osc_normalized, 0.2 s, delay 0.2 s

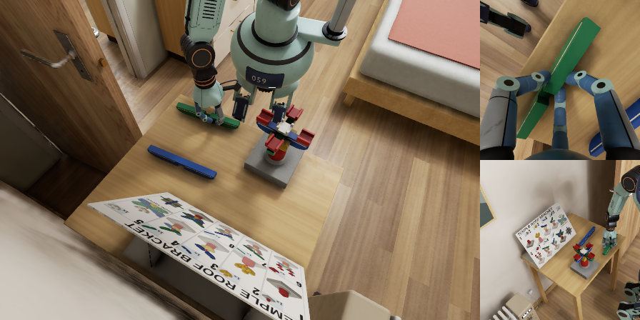R 304 -119 33, 1 14 -99, 99 -12 -1, 20, tips 0 -23 146, 14 8 147, -13 8 147. Camera 822 60 709, -49 -8 -87, -24 97 5

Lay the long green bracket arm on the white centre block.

[0.000, 0.000, 0.117, 0.000, 0.000, 0.000, 0.93, 0.000, 0.000, 0.000, 0.000, 0.000, 0.000, 0.000, 0.000, 0.000]
